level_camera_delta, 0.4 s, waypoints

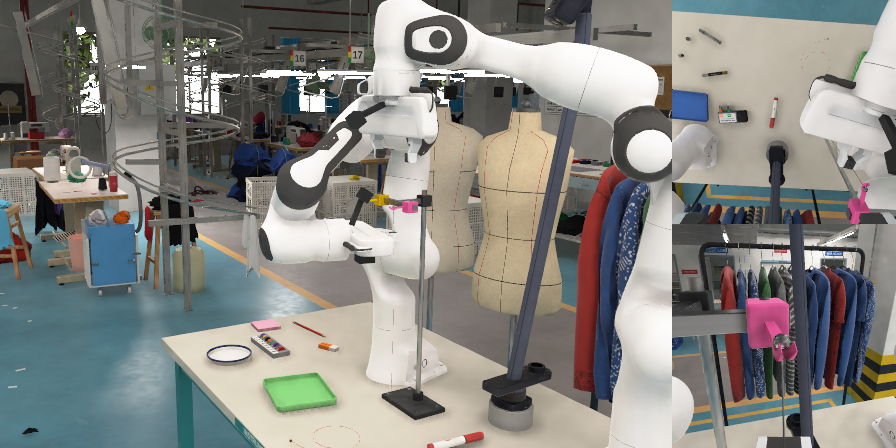R 125 315 1479, 96 0 30, 30 0 -96, 0. L 113 124 1339, 0 100 0, -56 0 83, 80. Camera 754, 0 19 98, 100 -1 0

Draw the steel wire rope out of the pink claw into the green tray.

R499500500500500500500 L500500500
